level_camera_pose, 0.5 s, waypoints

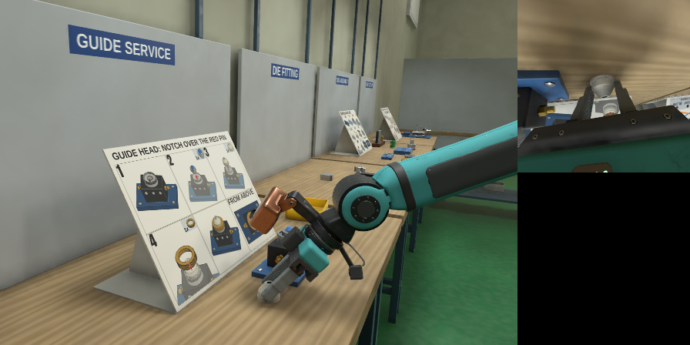R 30 346 671, -67 74 2, -3 0 -100, 38. Camera 368, 1 20 98, 100 -3 0
R507587418433574502497500400038

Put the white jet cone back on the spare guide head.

R508579419433574504493500400028
